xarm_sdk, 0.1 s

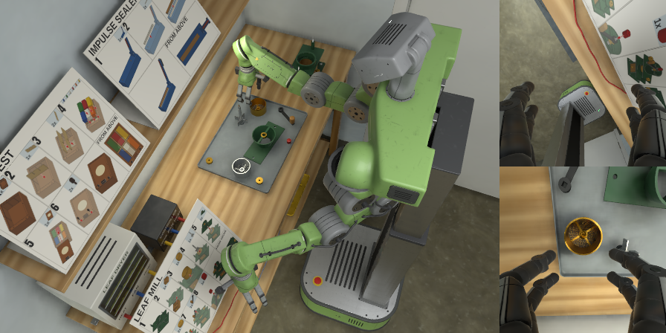R 594 -309 99, 0 0 -100, 5 100 0, 72, tips 18 -44 147, 18 44 147, -18 43 146, -18 -44 146. L 310 451 148, 0 0 -100, 82 -58 0, 126, tips 18 74 147, 18 -74 147, -18 -74 147, -18 74 147. Base. Camera 40 807 1580, 25 -46 -85, -93 -36 -8
right.set_servo_cartesian([594.3, -309.5, 98.8, -180.0, 0.2, 177.0])
right.set_gripper_position(482)
right.move_thumb(18.3, -43.8, 146.6)
right.move_index(18.4, 43.7, 146.6)
right.move_middle(-18.4, 43.5, 146.4)
right.move_ring(-18.4, -43.7, 146.3)
left.set_servo_cartesian([310.2, 451.2, 147.7, 179.9, 0.1, 54.8])
left.set_gripper_position(850)
left.move_thumb(18.4, 74.0, 146.6)
left.move_index(18.4, -74.1, 146.5)
left.move_middle(-18.4, -74.1, 146.5)
left.move_ring(-18.4, 74.1, 146.5)
base.move(0.0, 0.0, 0.0)

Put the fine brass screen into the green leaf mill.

right.set_servo_cartesian([583.3, -308.7, 99.0, -180.0, 0.2, 177.0])
right.move_thumb(18.3, -44.0, 146.6)
right.move_index(18.4, 43.7, 146.5)
right.move_middle(-18.4, 43.6, 146.3)
right.move_ring(-18.4, -43.5, 146.2)
left.set_servo_cartesian([310.3, 451.1, 147.6, 179.9, 0.1, 54.8])
